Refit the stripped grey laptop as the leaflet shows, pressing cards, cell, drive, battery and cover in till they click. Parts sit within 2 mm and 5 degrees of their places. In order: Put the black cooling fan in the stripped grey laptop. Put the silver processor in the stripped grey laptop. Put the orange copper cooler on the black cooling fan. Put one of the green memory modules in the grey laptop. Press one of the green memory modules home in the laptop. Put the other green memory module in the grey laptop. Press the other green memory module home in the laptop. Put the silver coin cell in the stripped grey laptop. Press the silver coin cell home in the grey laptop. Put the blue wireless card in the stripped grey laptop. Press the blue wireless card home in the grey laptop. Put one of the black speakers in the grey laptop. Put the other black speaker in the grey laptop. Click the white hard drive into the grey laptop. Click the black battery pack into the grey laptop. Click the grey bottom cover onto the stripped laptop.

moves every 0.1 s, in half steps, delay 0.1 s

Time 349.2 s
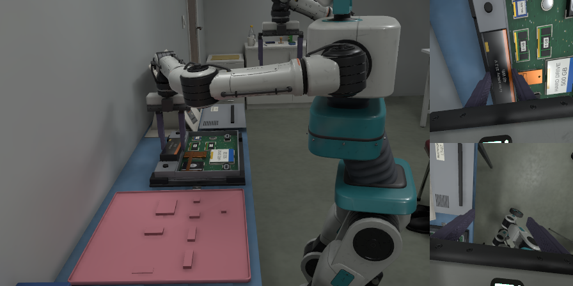C521 R555579637500600500600500496128e620542660 L460621550501600500600499496049e487557481

L500508500
L500512500
L500516500
hold
hold
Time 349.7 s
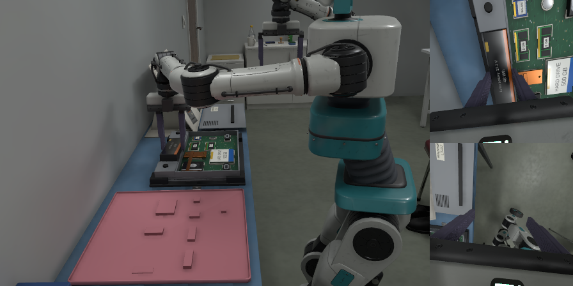C521 R555579637500600500600500496128e620542660 L460621550500600500600500495049e487557481

L500508500
L502500502
hold
hold
L502504502
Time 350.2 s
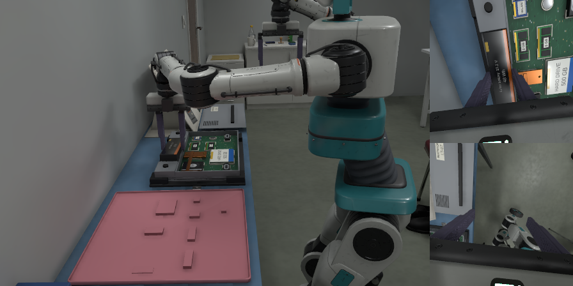C521 R555579637500600500600500496128e620542660 L460621550501600500600499495049e487557481

L500508502
L500512500
L500516500
hold
hold
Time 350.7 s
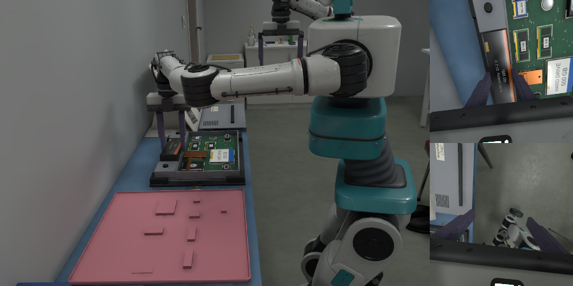C521 R555579637500600500600500496128e620542660 L460621550500600500600500495049e487557481

L500508502
L502500502
hold
L502502502
L502504502
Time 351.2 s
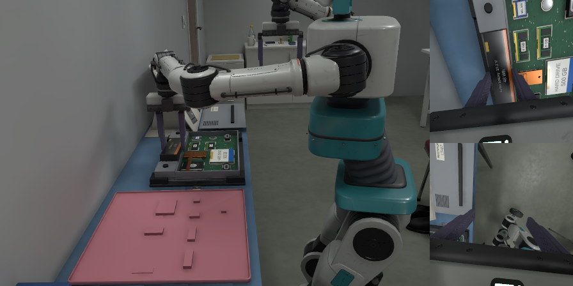C521 R555579637500600500600500496128e620542660 L460621551501600500600499495049e487557481

L500508500
L500512500
L500516500
L500512500498500500500
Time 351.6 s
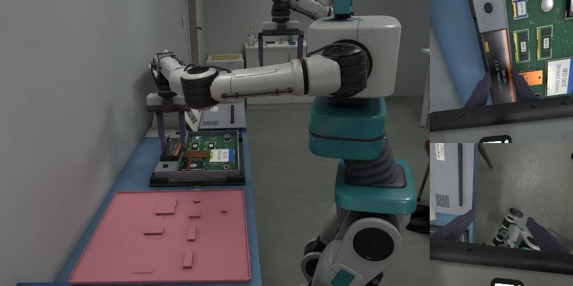C521 R555579637500600500600500496128e620542660 L460622551501600502600500496050e487557480

hold
hold
L500510500
L500518500
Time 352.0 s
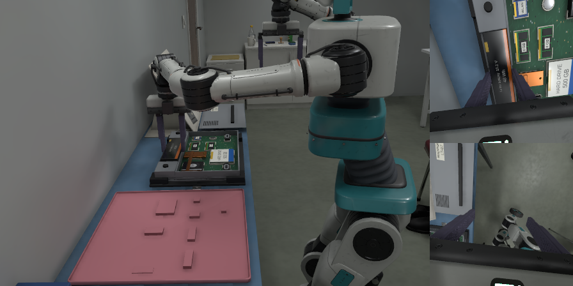C521 R555579637500600500600500496128e620542660 L460623551501600502600499496049e487558480

L500522500
L500524500
L500526500
hold
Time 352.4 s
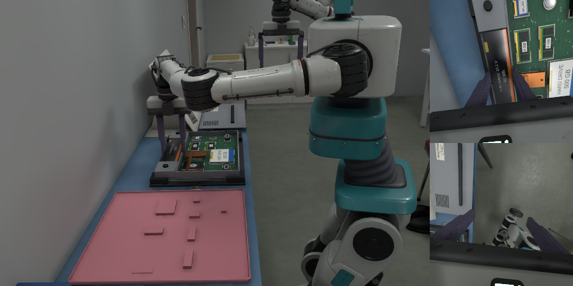C521 R555579636500600500600500496128e620542660 L460623551500600502600500496049e487559480

L500514500
L500504500
L500498500
L500492502
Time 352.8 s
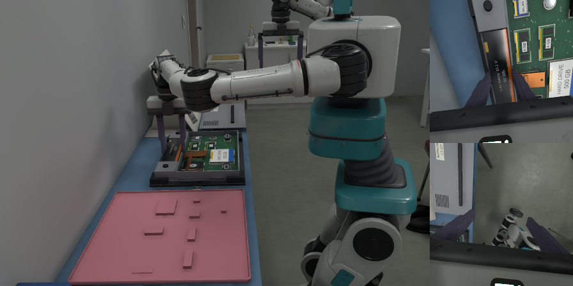C521 R555579637500600500600500496128e620542660 L460623551500600502600500496049e487559480

hold
hold
L500494500
L500498500498500500510
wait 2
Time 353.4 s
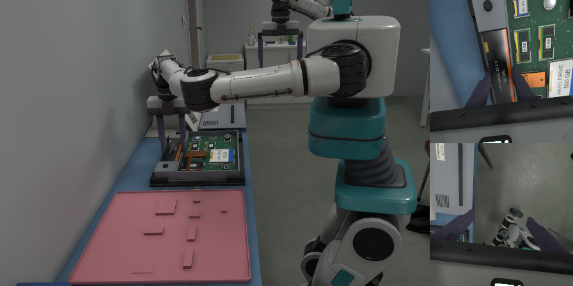C521 R555579637500600500600500496128e620542660 L460623551500600501600500496049e487559480

hold
L502502500
hold
hold
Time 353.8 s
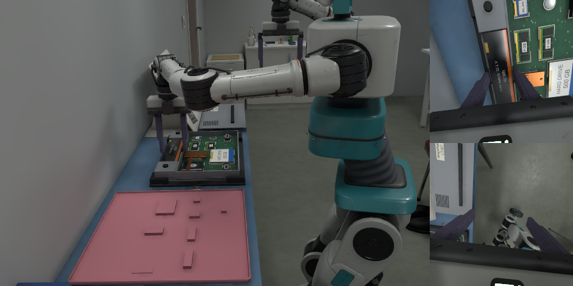C521 R555579637500600500600500496128e620542660 L460623551500600501600500496059e487558480

hold
hold
R491506505 L500492500
R481516509500500500460 L501482496
R463528517500500500460 L502468484500498500500
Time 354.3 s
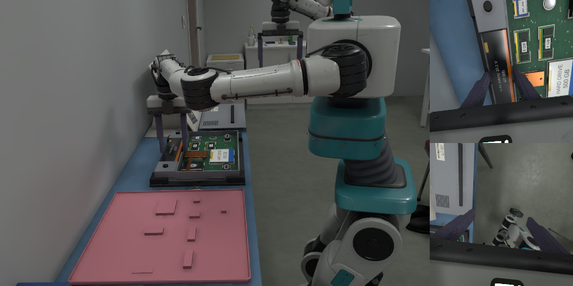C521 R554580637500600500600500496128e620542660 L460623551501600500600499496059e487558481

R448538523500500500460 L505460466500496500500e493474465
R433548531502500500460 L508460439500492500500e493476436
R424554536502500502460 L514464413500488498500
R420558537502500502460 L517470393500486498500
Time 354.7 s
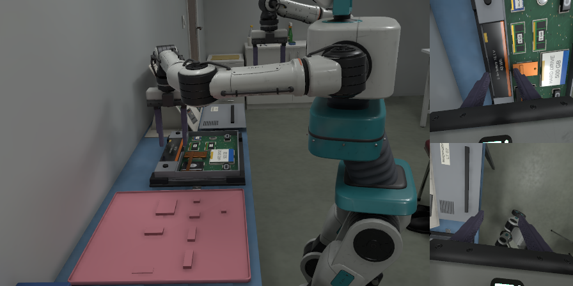C521 R541590643501600500600499496067e611538660 L462614541500600500600500500059e486554467

R418560539502500502475 L518476381500484498500
R418560539 L519480375498484498500
R420560537 L519480375498484498500
R427560534500500502500e432494495 L521478376498484498500e542488389
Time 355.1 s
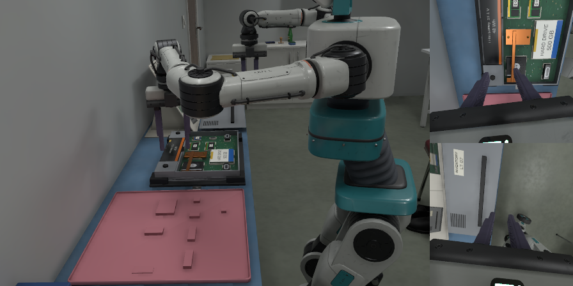C521 R526601650501600500600499496032e600535660 L465609518500600501599500511059e490553447

R437558530e441496492 L521478376498484498500
R455552522 L519478375498482498500
R470546516 L519480375498484498500
R483532508 L518480385498486500500
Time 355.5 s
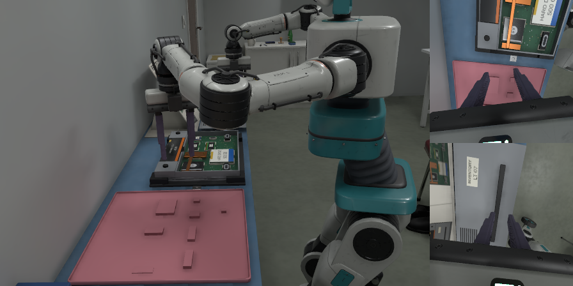C521 R512614657501600499600499496032e586535659 L470604491500600501597500523059e502551424

R494518501 L516482401498486500500
R498508500 L512488429498490498500
L508492457498494498500
L503496480
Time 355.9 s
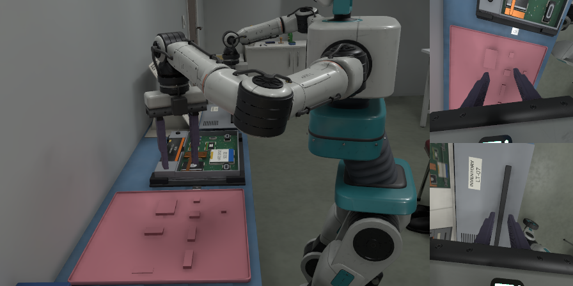C521 R510619657500600500600500496032e584537658 L474600469500600501594499533059e517550408

hold
hold
hold
R500510500
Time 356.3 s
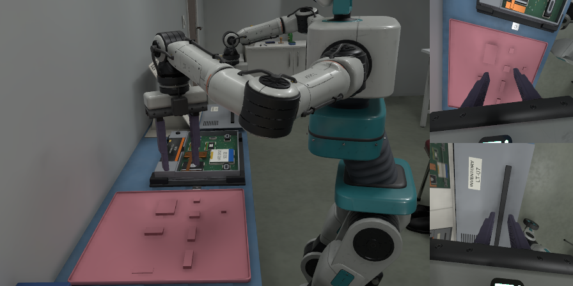C521 R510619658500600500600500496032e584537658 L474600467501600500594499534059e517550408

R500522500
R500530500
R500532500
R500524500
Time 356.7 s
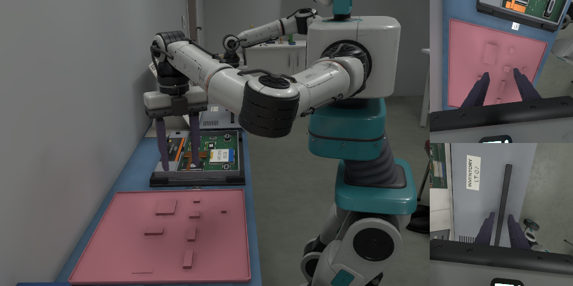C521 R510623658500600500600500496032e583538658 L474600467501600500594499534059e517550408

R500514500
hold
hold
R500500500502500500468
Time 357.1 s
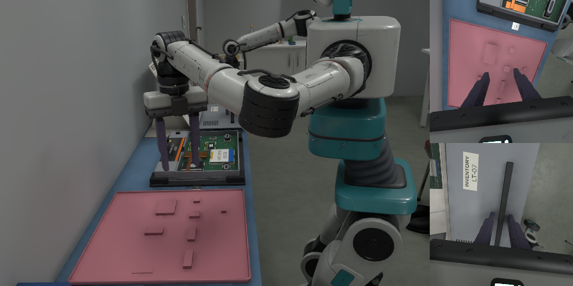C521 R510627657500600500600500496032e582540658 L474600467501600500594499534059e517550408

hold
R500500500500500500500
hold
hold
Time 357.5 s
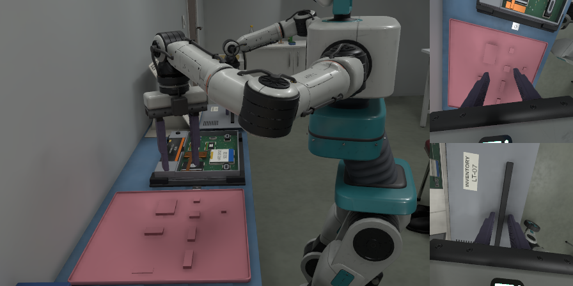C521 R510627657500600501600500496026e583539658 L474600467501600500594499534059e517550408

hold
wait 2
R500492500
R500480500
R498462500
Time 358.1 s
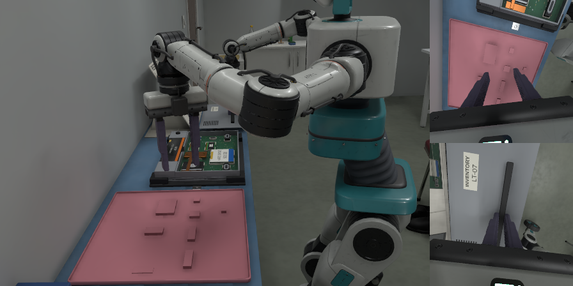C521 R510626657500600500600500496013e583539658 L474600467501600500594499534059e517550408

R499448494
R497444477
R494454457
R490470428e485476492
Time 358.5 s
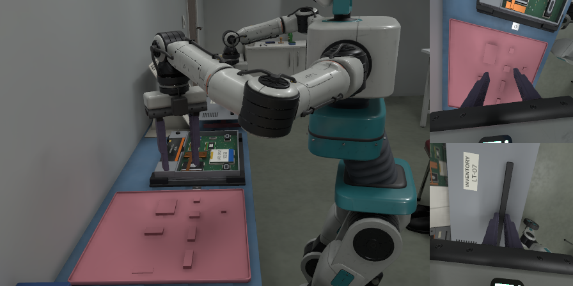C521 R510616655500600500600500496013e584536658 L474600467501600500594499534059e517550408

R489482404
R489492389
R486498383
R486500381
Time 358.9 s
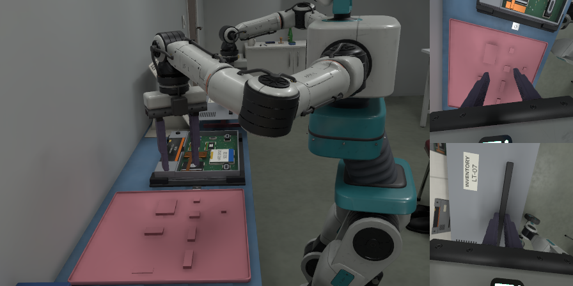C521 R507612633500600501600500496013e576532655 L474600467501600500594499534059e517549408

R486498379e444480470
R486498379e438478463
R486498381e437482459
R486498381e434486453
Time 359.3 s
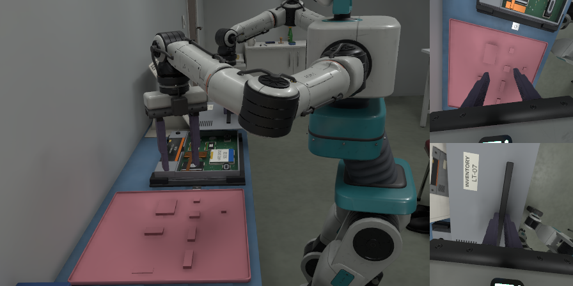C521 R505612609500600501600500496013e566528649 L474600467501600500594499534059e517550408

R486500381e433490446
R486498381e434490438
R488498381e435490430
R486498381e438492423
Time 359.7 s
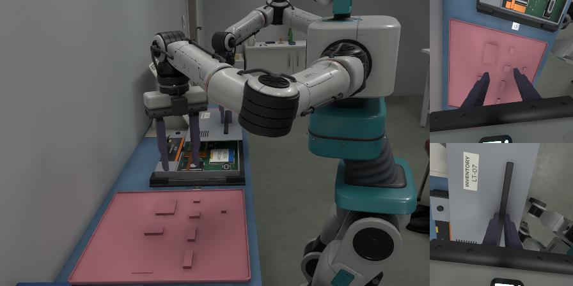C521 R502612583501600501600499496013e550526636 L474600467501600500594499534059e517550408

R486500385e442496419
R488504397
R490512414
R494520441
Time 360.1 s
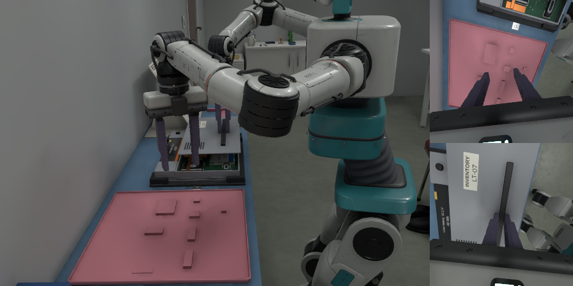C521 R499613558501600501600499496013e538525619 L474600467501600500594499534059e517549408

R496522467
R498520488 L500500500
R499514496
R500506500
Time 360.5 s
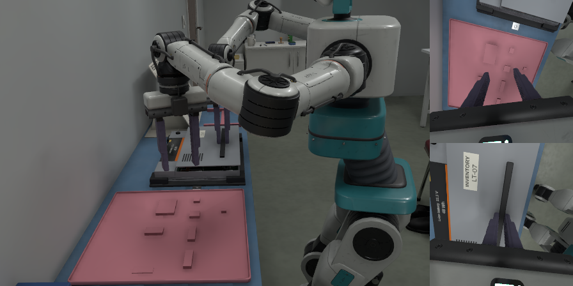C521 R499618549500600500600500496013e533528611 L474600467501600500594499534059e517549408

hold
hold
hold
R498502500
R498504500
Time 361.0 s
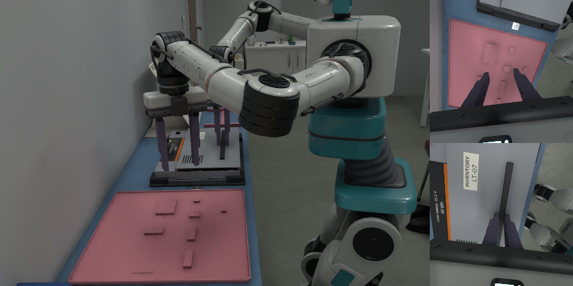C521 R499618549500600500600500496013e533528611 L474600467501600500594499534059e517549408

R498506500
R500506500
R500504500
R500504500
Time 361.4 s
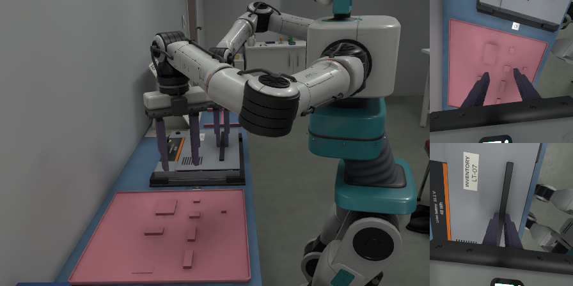C521 R498620549500600500600500496013e533529611 L474600467501600500594499534059e517549408

hold
hold
hold
R500508500
R500514500
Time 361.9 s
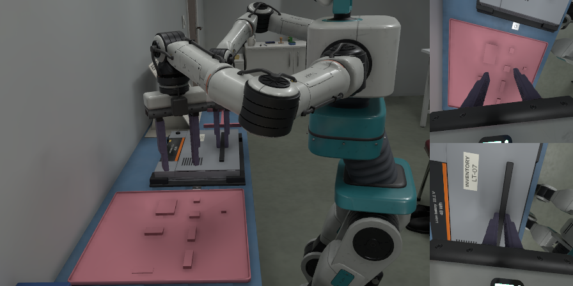C521 R498620549500600500600500496013e533529611 L474600467501600500594499534059e517549408

R500520500
R500526500
R500528500
R502526500
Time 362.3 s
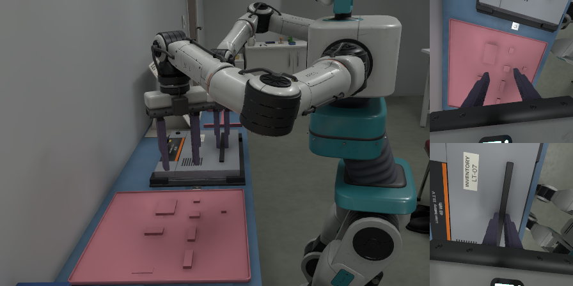C521 R498620549499600500600501496013e533530611 L474600467500600500594500534059e517549408

R502516500
R502506500
R502500500
R500496498
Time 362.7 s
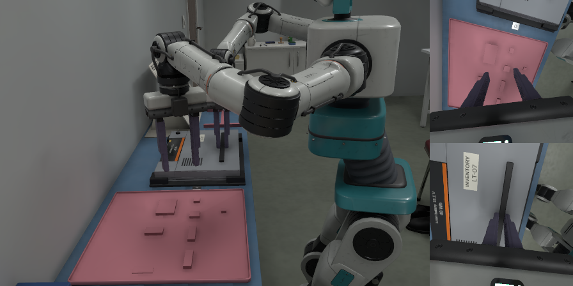C521 R498620549499600500600501496013e533529611 L474600467501600500594499534059e517550408

hold
R500496498500500498500
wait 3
R502500500500500500510
hold
hold
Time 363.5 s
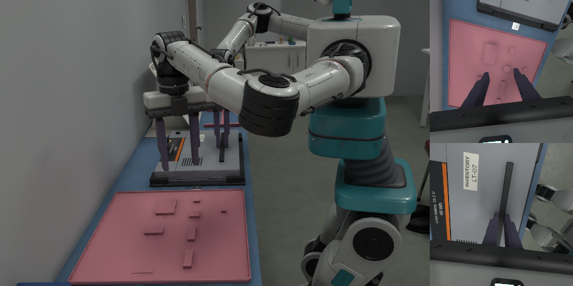C521 R498620549500600500600500496013e533529611 L474600467501600500594499534059e517549408

hold
R500500500
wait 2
R500492500
R500482500
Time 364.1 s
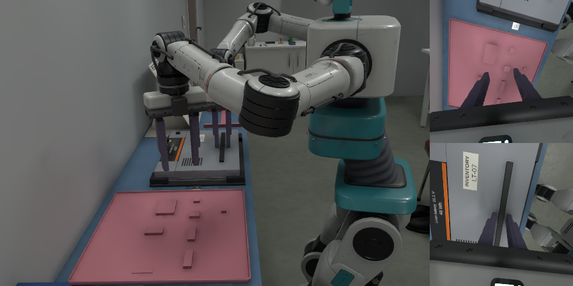C521 R498620549500600500600500496023e533529611 L474600467501600500594499534059e517549408

R500466502
R503452505
R512440514
R525434526e529458526
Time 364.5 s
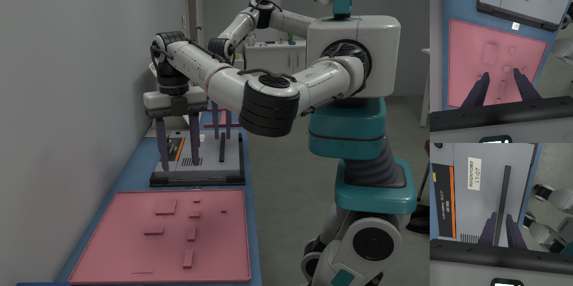C521 R499611550500600500600500496023e534526612 L474600467501600500594499534059e517549408

R537430539
R548430549
R549434551
R546442549
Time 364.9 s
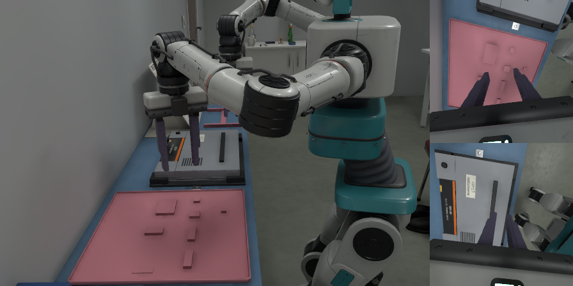C521 R509594560499600500600501496023e546515625 L474600467501600500594499534059e517550408

R533460537
R521476523
R509488509
hold
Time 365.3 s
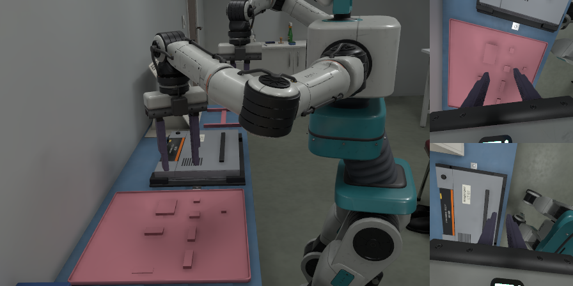C521 R514588566499600500600501496023e552513630 L474600467501600500594499534059e517550408

R500500500
hold
hold
hold
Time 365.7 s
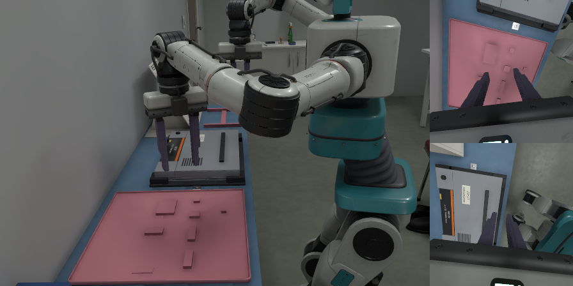C521 R514588566500600500600500496023e552513630 L474600467501600500594499534059e517550408

hold
hold
hold
hold
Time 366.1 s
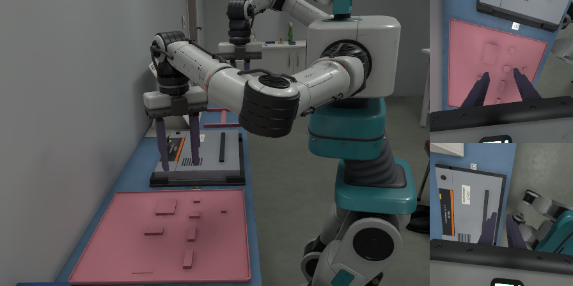C521 R514588566500600501600500496023e552513630 L474600467501600500594499534059e517550408

done
